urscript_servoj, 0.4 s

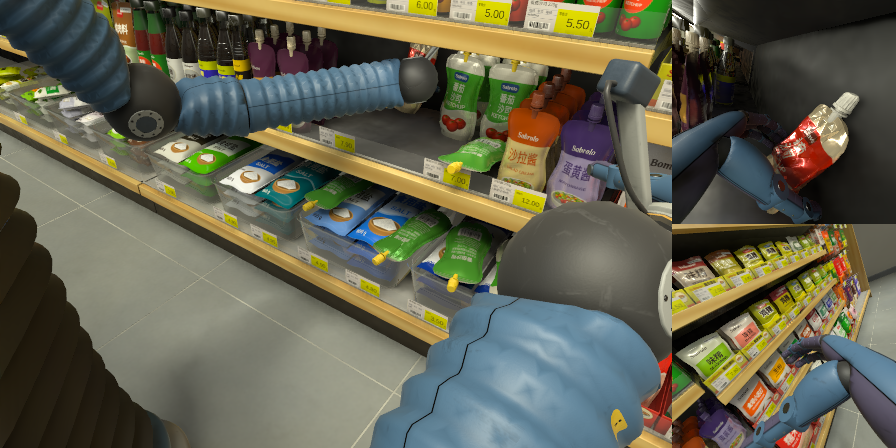R joints 30 24 -35 106 3 -32 110, 798 -17 657, 45 86 -26, 89 -46 0, 116, tips 15 -27 139, 23 111 142, 6 111 142, -11 111 137. L joints 32 19 7 65 125 74 -28, 788 763 478, 59 65 -48, 70 -71 -10, 100, tips 15 16 141, 23 -99 142, 6 -99 142, -11 -100 138. Torso joints 209. Camera 468 -317 866, 10 81 -58, 99 -13 -2
servoj([0.5244, 0.4254, -0.6130, 1.8449, 0.0481, -0.5585, 1.9178]) # right
rq_move(0) # right
set_thumb([0.015, -0.027, 0.139]) # right
set_index([0.023, 0.111, 0.142]) # right
set_middle([0.006, 0.111, 0.142]) # right
set_ring([-0.011, 0.111, 0.137]) # right
servoj([0.5569, 0.3402, 0.1168, 1.1371, 2.1760, 1.2909, -0.4885]) # left
rq_move(36) # left
set_thumb([0.015, 0.016, 0.141]) # left
set_index([0.023, -0.099, 0.142]) # left
set_middle([0.006, -0.099, 0.142]) # left
set_ring([-0.011, -0.100, 0.138]) # left
set_torso([0.209])

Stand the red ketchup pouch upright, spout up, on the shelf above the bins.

servoj([0.6157, 0.3424, 0.1299, 1.0937, 2.2422, 1.3469, -0.6526]) # left
set_thumb([0.015, 0.016, 0.142]) # left
